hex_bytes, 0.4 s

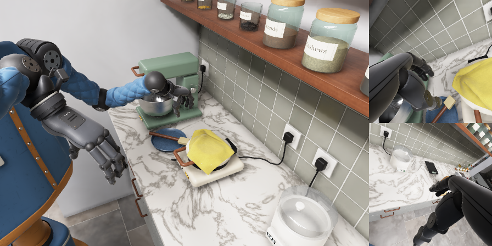R -189 401 405, 0 100 0, 94 0 -34, 96, tips 17 -13 122, 29 106 124, 6 107 125, -18 107 121. L -3 592 893, 9 99 13, -63 16 -76, 50, tips 17 -14 124, 27 -80 125, 6 -80 125, -16 -80 121. Camera 1760, 0 59 80, 100 0 0

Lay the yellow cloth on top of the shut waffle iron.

done
